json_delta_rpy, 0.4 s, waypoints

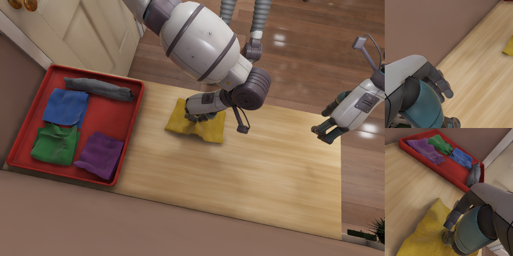R 724 -165 63, 0 0 -100, -4 -100 0, 0, tips 24 54 151, 29 76 153, 5 67 154. L 720 198 177, -7 3 -100, -92 38 7, 40, tips 21 -28 153, 30 -88 154, 6 -88 154. Base. Camera 980 -177 765, -29 -1 -96, -14 99 3

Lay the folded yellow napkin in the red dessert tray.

{"right": {"position": {"x": 14.6, "y": -17.6, "z": 93.0}, "rotation": {"roll": 0.0, "pitch": 0.2, "yaw": 0.0}, "thumb": {"thumb_x": 2.0, "thumb_y": 25.3, "thumb_z": -12.7}, "index": {"index_x": 0.0, "index_y": -17.0, "index_z": -6.1}, "middle": {"middle_x": 1.5, "middle_y": -10.7, "middle_z": -5.1}}, "left": {"position": {"x": -0.2, "y": 0.2, "z": -0.2}, "thumb": {"thumb_x": 0.1, "thumb_y": 0.2, "thumb_z": 0.0}, "index": {"index_x": 0.0, "index_y": -0.5, "index_z": 0.0}}}
